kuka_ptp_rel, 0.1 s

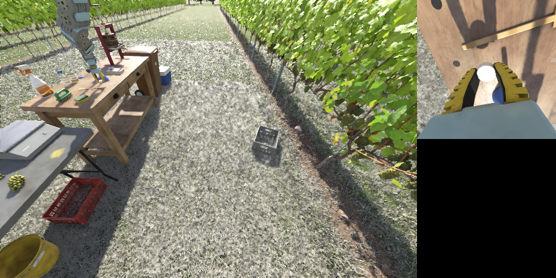R joints 10 15 22 7 30 -27 -148, 526 -423 930, 1 -2 -100, 98 18 1, 32. Torso joints 516. Base. Camera -607 1004 1557, 1 -71 -70, -100 -3 2

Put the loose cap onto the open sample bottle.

PTP_REL {A1 -2.47, A2 -0.59, A3 2.28, A4 0.85, A5 3.70, A6 -0.59, A7 4.45}
GRIP(22.0)
SET_torso({t1 -0.8})
